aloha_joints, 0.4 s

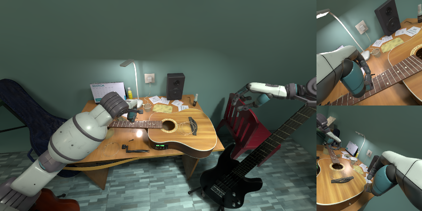R joints 12 74 22 110 114 -50 -30, 622 -446 270, 19 38 -91, 76 53 38, 4, tips 21 40 154, 24 76 155, 8 55 93. L joints 66 34 -43 119 24 -87 45, 718 87 138, 10 -2 -100, -99 12 -10, 0, tips 24 -45 133, 28 -66 136, 9 -55 81. Torso joints 424. Base. Head -6 40. Camera 225 -8 636, 76 -8 -64, -10 -99 0
[1.160, 0.585, -0.751, 2.070, 0.414, -1.526, 0.781, 0.00, 0.024, -0.045, 0.133, 0.028, -0.066, 0.136, 0.009, -0.055, 0.081, 0.208, 1.299, 0.390, 1.920, 1.994, -0.879, -0.528, 0.04, 0.021, 0.040, 0.154, 0.024, 0.076, 0.155, 0.008, 0.055, 0.093, 0.424, 0.000, 0.000, 0.000, -0.100, 0.700]

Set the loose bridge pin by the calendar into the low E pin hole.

[1.181, 0.436, -0.868, 2.119, 0.297, -1.670, 0.878, 0.00, 0.024, -0.048, 0.132, 0.028, -0.062, 0.134, 0.009, -0.055, 0.082, 0.208, 1.297, 0.391, 1.920, 1.994, -0.879, -0.530, 0.04, 0.021, 0.040, 0.154, 0.023, 0.076, 0.156, 0.008, 0.055, 0.092, 0.424, 0.000, 0.000, 0.000, -0.101, 0.700]
